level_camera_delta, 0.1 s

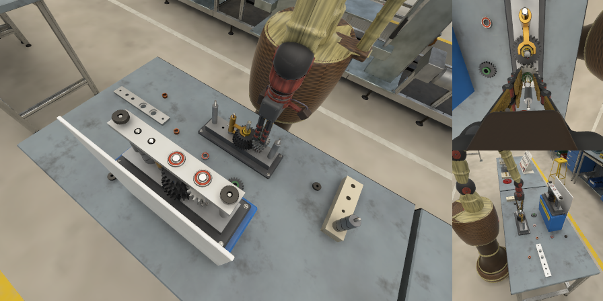R 165 536 388, 0 100 0, 58 0 82, 25. Base. Camera 675, 7 86 51, 100 -8 0

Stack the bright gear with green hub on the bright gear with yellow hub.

R500499500500500500512 B500500500
